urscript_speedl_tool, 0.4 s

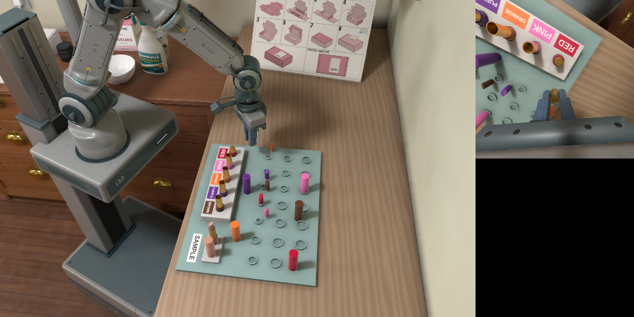R -17 835 870, 0 100 0, -41 0 91, 15. Camera 912, -5 72 69, 100 6 0

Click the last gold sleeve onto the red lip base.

speedl(in_tool([0.117, 0.026, -0.044, 0.01, -0.01, 0.00]), a=5)
rq_move(254)
